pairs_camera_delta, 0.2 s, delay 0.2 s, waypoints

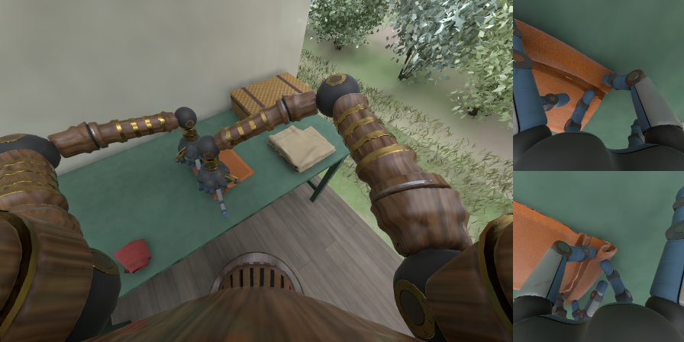R -189 85 805, -10 58 81, -92 26 -29, 20, tips 0 -21 177, 143 0 160, 0 19 176, -143 0 160. L -305 -40 889, -11 59 80, -92 25 -31, 29, tips 0 24 179, 146 0 158, 0 -25 179, -138 0 164. Base. Head 0 56. Camera 1554, 0 -55 -83

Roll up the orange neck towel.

R: position x=+5 y=-1 z=+1 rotation rx=+0.2 ry=+0.3 rz=-0.2 grip=-11 thumb thumb_x=+0 thumb_y=+5 thumb_z=-2 index index_x=-8 index_y=+0 index_z=+6 middle middle_x=+0 middle_y=-7 middle_z=-4 ring ring_x=+8 ring_y=+0 ring_z=+6 | L: position x=+5 y=-1 z=+2 rotation rx=+0.1 ry=+0.5 rz=-0.3 grip=-1 thumb thumb_x=+0 thumb_y=+0 thumb_z=+0 index index_x=+0 index_y=+0 index_z=+0 middle middle_x=+0 middle_y=+1 middle_z=+0 ring ring_x=-5 ring_y=+0 ring_z=-4 | base forward=+0 left=+0 turn_left=+0.0
